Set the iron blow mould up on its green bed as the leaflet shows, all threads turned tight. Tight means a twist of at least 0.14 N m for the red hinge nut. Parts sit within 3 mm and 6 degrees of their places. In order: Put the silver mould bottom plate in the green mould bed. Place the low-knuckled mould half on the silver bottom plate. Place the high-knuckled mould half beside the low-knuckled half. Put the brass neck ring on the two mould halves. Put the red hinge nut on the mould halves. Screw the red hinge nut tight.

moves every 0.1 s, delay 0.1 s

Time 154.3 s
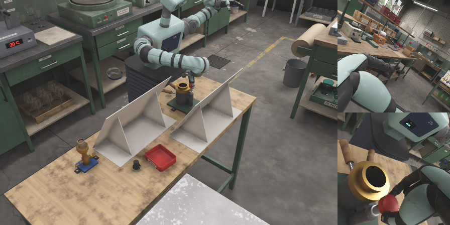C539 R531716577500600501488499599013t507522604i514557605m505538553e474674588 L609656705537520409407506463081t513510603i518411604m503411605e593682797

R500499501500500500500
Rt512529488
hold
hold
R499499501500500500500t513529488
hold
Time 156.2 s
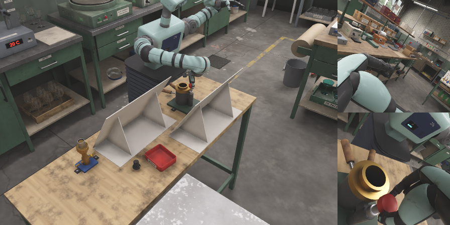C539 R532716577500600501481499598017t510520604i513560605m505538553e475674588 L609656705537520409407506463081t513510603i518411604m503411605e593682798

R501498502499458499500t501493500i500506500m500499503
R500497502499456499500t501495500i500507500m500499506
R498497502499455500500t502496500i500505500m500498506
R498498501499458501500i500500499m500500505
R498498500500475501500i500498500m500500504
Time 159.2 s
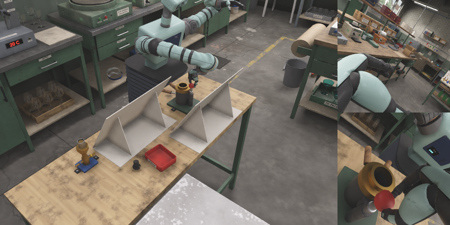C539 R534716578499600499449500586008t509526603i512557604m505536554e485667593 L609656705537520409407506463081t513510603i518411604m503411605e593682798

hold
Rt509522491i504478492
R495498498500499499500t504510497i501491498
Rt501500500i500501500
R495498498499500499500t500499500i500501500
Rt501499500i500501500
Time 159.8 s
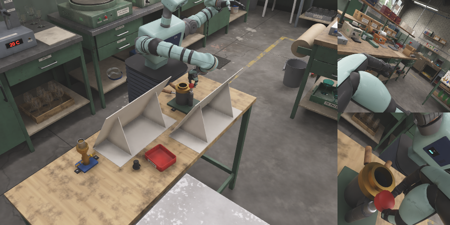C539 R533716578499600500448500586011t509525603i512559605m505537553e484667593 L609656705537520409407506463081t513510603i518411604m503411605e593682797

Rt501499500i500501500
R498494500t502496500i500503500m500500501
R499487501500500500500t504487500i501510500m500499505
R499479502498500499500t504485500i501513500m500498506
R498473502496500498500t503490500i501508500m500499506
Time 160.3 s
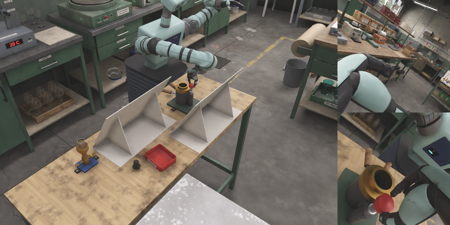C539 R533713577500600499449501586020t510519604i512565605m505537554e484665594 L609656705537520409407506463081t513510603i518411604m503411605e593682797

R497470502493500495500i500501500m500500505
R497470502490500493500i500497500
R497470502488500492500i500497500
R497470502488500492500t500500501
R498473502490500493500m500500501
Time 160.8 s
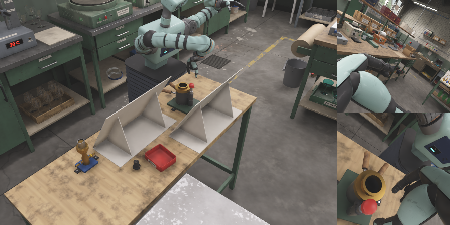C539 R532697577510598483450519584032t513509604i513570605m505536562e477657596 L609656705537520409407506463081t513510603i518411604m503411605e593682797

R499477502492500494500
R498483502493500496500
R498488501495500497500
R498492501498500498500
hold
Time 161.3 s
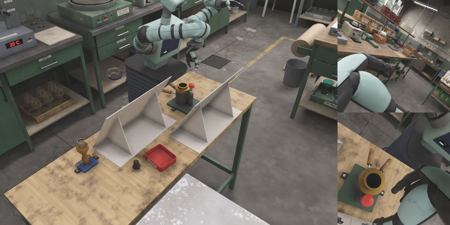C539 R532686577520593468453537580032t513509605i513570605m505536562e471652598 L609656705537520409407506463081t513510603i518411604m503411605e593682797

hold
hold
hold
hold
hold
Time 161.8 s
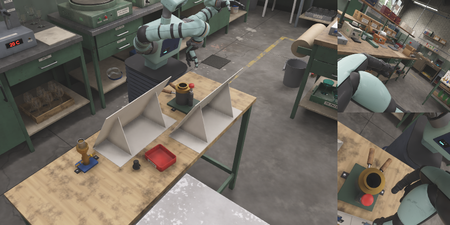C539 R532686577520593468453538580032t513509605i513570605m505536562e471652598 L609656705537520409407506463081t513510603i518411604m503411605e593682797

hold
hold
hold
hold
hold
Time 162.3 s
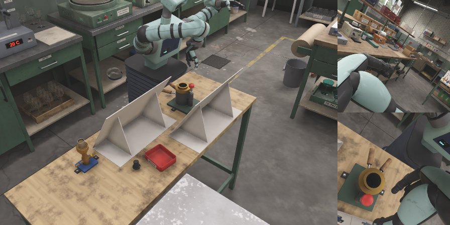C539 R532685578520593468453537580032t513509605i513570605m505536562e471652598 L609656705537520409407506463081t513510603i518411604m503411605e593682797

done
